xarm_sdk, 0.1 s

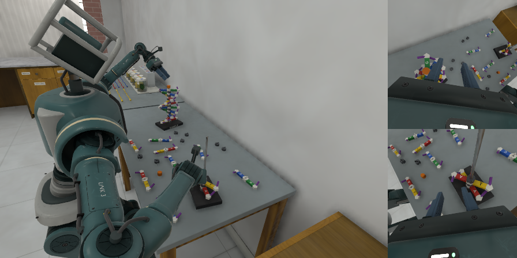R 341 -212 907, 33 64 -70, 89 -46 0, 44. L 479 413 1131, 55 -46 -70, -64 -77 0, 44. Base. Camera 69 -749 1429, 41 78 -46, 89 -45 4
right.set_servo_cartesian([341.5, -211.8, 906.9, 179.9, -45.9, 62.8])
right.set_gripper_position(339)
left.set_servo_cartesian([479.2, 412.7, 1131.4, 179.9, -45.9, -39.7])
left.set_gripper_position(343)
base.move(0.0, 0.0, 0.0)

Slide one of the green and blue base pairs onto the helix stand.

right.set_servo_cartesian([312.9, -211.7, 890.8, 180.2, -46.3, 75.1])
left.set_servo_cartesian([479.3, 412.5, 1131.5, 179.9, -45.8, -39.7])
base.move(0.0, -0.1, 0.0)
